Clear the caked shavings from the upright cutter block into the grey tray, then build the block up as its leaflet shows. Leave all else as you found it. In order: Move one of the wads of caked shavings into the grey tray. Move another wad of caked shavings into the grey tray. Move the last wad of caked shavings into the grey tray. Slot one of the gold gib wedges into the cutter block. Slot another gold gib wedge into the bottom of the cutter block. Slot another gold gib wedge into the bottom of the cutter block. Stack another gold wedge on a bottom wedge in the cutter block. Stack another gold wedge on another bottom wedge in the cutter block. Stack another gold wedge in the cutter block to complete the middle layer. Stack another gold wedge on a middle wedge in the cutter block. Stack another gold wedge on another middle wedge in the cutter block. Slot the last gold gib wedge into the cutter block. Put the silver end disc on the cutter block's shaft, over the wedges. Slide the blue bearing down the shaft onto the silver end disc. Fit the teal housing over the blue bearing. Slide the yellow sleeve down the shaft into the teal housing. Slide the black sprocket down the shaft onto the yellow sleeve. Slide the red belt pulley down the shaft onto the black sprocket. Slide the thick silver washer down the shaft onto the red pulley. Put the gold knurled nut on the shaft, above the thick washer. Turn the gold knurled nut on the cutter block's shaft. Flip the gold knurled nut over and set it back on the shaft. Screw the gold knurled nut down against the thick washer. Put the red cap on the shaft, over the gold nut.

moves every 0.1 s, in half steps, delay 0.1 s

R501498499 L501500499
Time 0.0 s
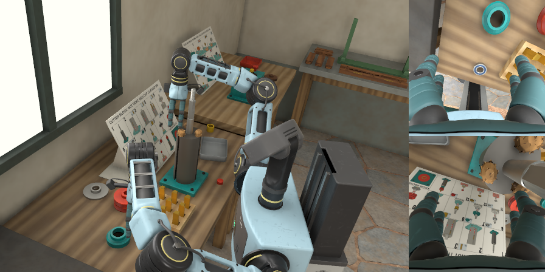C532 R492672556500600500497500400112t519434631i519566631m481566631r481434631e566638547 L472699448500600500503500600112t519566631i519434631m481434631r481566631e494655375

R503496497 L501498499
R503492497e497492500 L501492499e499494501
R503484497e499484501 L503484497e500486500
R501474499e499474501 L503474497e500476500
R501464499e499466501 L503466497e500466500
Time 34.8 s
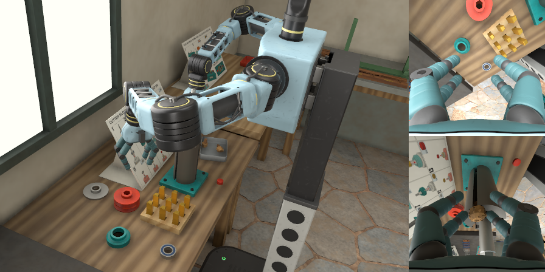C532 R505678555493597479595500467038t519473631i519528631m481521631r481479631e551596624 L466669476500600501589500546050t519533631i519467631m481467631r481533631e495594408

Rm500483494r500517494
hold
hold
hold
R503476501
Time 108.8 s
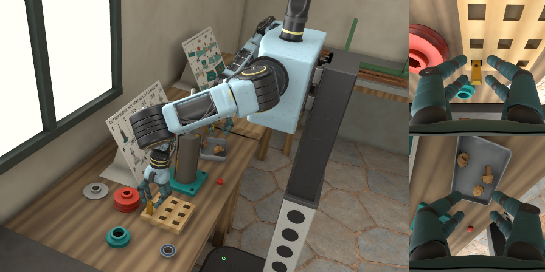C532 R537706591500600500597500523044t519470631i519530631m481530631r481470631e581606634 L478722492492598481592500461029t519523631i519477631m481478631r481522631e480619443

hold
Lt500497500i500503500m500508500r500492500
Lm500517494r500483494
Lm500517494r500483494
Lm500516493r500484493
Lm500516493r500484493
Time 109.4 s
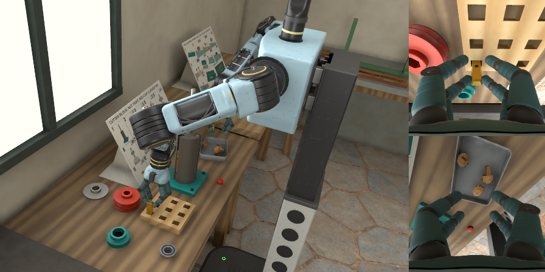C532 R537706591500600500597500523044t519470631i519530631m481530631r481470631e581606634 L478722492492598481592500461024t519520631i519480631m481485629r481515629e480620443

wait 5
L502474499
L502448499
L500420500500498500500
L502404504500492500500e491450478
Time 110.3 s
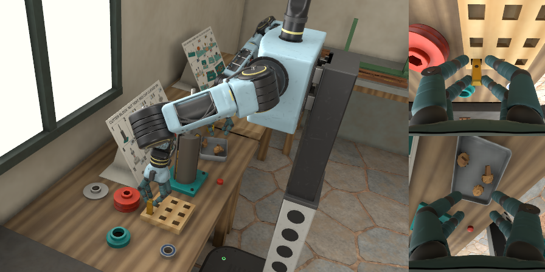C532 R537706591500600500597500523044t519470631i519530631m481530631r481470631e581606634 L478719492492598481592500461023t519520631i519480631m481485629r481514629e479618442

L505406513500470500500e491456489
L509414527500444500500
L513422540498418501500
L516422552498398501500
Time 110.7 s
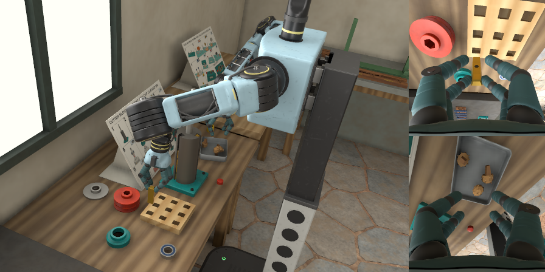C532 R537706590500600500597500522044t519470631i519530631m481530631r481470631e581606634 L479705493494598481596500473023t519520631i519480631m481485629r481514629e478611439

L518420558499386498500
L519420561499382498500
L519420561499380498500
L521420561500380500500
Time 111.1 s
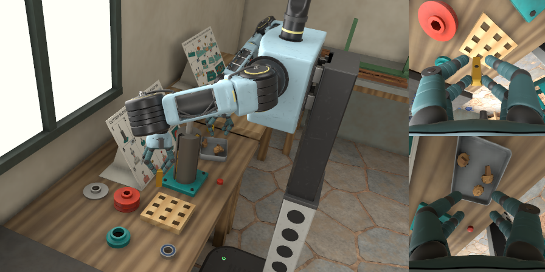C532 R537706591500600500597500523044t519470631i519530631m481530631r481470631e581606634 L481693502506598480595500530023t519520631i519480631m481485629r481514629e477610442

L519420559500380500500
L520420559500380500500e494482511
L521420561500380500500e493478509
L521420561499378498500
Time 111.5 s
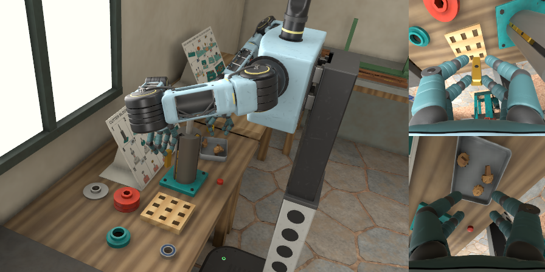C532 R537706591500600500597500523044t519470631i519530631m481530631r481470631e581606634 L485680512517598488557500582023t519520631i519480631m481485629r481514629e476608444

L524422562499378498500
L524424562499380498500
L523430560500386500500
L523440555502396499500
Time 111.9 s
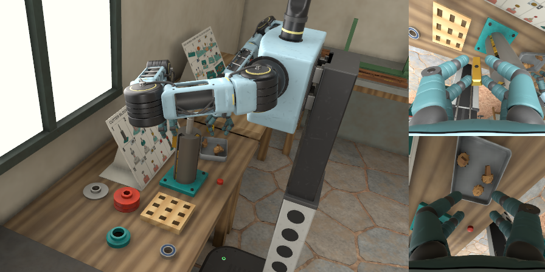C532 R537706591500600500597500523044t519470631i519530631m481530631r481470631e581606634 L488668523520598501494500600023t519520631i519480631m481485629r481514629e475605446

L525462548502416499500
L523484540502438499500
L522510527501464497500
L521526519501482497500
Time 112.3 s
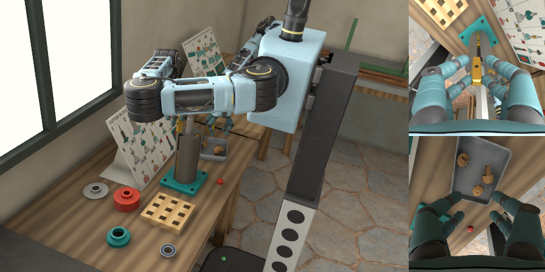C532 R537706591500600500597500523044t519470631i519530631m481530631r481470631e581606634 L491661531517598511446500584023t519520631i519480631m481485629r481514629e474603449

L515524509
L510514502500498500500
hold
hold
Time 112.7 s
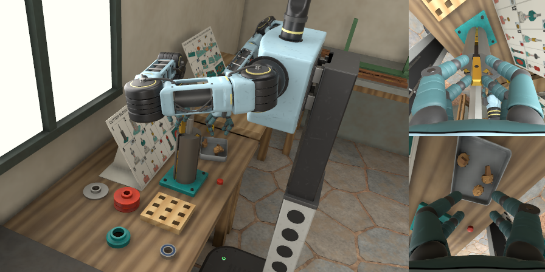C532 R537706591500600500597500523044t519470631i519530631m481530631r481470631e581606634 L494664534517598512440501580023t519520631i519480631m481485629r481514629e474605451

hold
L503506497503500501500
L503512497
L503516497503500503500
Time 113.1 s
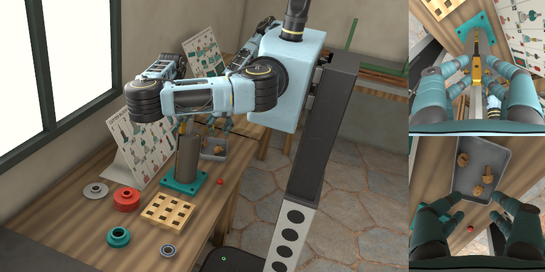C532 R537706591500600500597500523044t519470631i519530631m481530631r481470631e581606634 L494665534517598513440500580023t519520631i519480631m481485629r481514629e474605451

L503518497
L503520497
L501526497
L501534497
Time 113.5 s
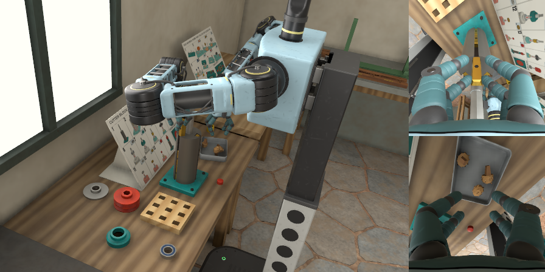C532 R537706591500600500597500523044t519470631i519530631m481530631r481470631e581606634 L494668534516598514440499580023t519520631i519480631m481485629r481514629e475607451

L501542497
L503546497
L502544499
L501532497
